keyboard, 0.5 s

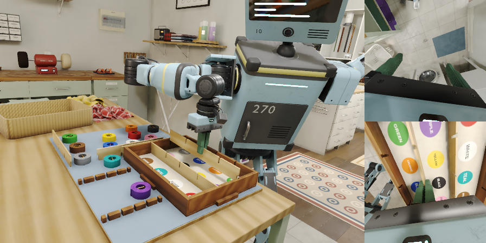R 89 313 740, -2 100 1, -80 -1 -60, 3. L 779 55 720, 0 100 0, 100 0 8, 110. Base. Camera 1278, 2 29 96, 100 -8 0

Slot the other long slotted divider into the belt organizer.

R> d2 f13 s2 k1 x3
